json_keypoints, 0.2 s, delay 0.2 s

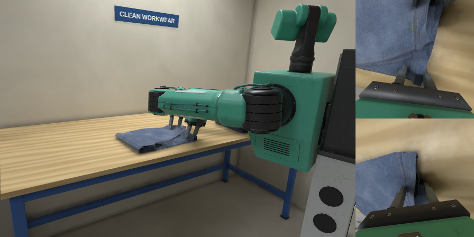R 706 -138 822, -8 30 -95, -25 -93 -27, 49. L 557 -96 819, 21 15 -97, -25 -95 -20, 40. Base. Camera -193 924 1248, 62 -75 -25, -76 -65 5
{"right": {"points": [715.6, -173.9, 936.4, 714.3, -105.9, 831.7, 697.1, -170.3, 813.0]}, "left": {"points": [531.7, -114.0, 935.1, 549.3, -124.0, 813.1, 564.1, -67.5, 825.2]}, "base": [0.0, 0.0, 0.000]}

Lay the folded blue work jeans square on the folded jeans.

{"right": {"points": [717.1, -170.3, 933.1, 715.1, -104.5, 827.8, 699.1, -164.3, 810.3]}, "left": {"points": [533.8, -109.9, 932.2, 551.9, -116.1, 810.7, 565.4, -64.8, 822.2]}, "base": [-0.2, 0.0, 0.000]}
